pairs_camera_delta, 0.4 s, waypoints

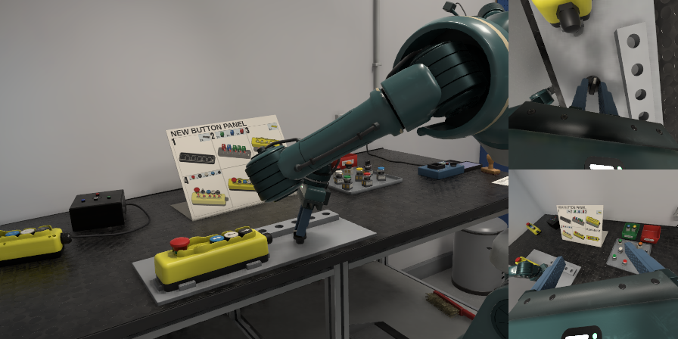R 455 -312 1230, -75 37 55, 50 -23 84, 110. L 115 148 1083, -24 94 23, -3 -24 97, 20. Base. Camera 459, -7 -97 -24

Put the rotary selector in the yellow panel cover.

L: rotation rx=+0.0 ry=+0.1 rz=+0.0 grip=-20 | base forward=+0 left=+0 turn_left=+0.0
